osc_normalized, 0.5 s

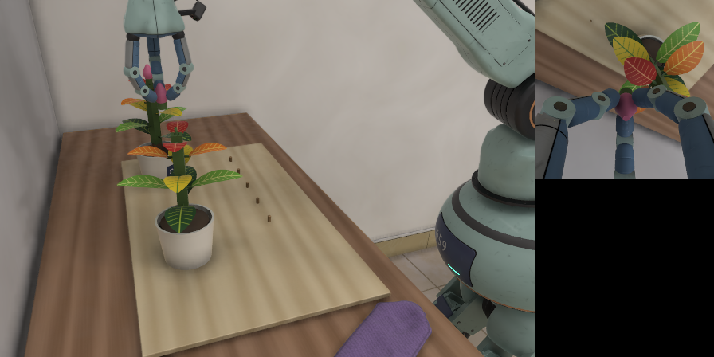R 600 -31 305, 1 -1 -100, -23 97 -1, 16, tips 0 -14 146, 14 9 146, -15 9 146. Base. Camera 496 677 499, -9 -89 -45, -100 10 0

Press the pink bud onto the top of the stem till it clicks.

[-0.072, 0.290, -0.041, 0.008, -0.005, 0.014, 0.98, 0.000, 0.000, 0.000, 0.000, 0.000, 0.000, 0.000, 0.000, 0.000, 0.000, 0.000, 0.000]
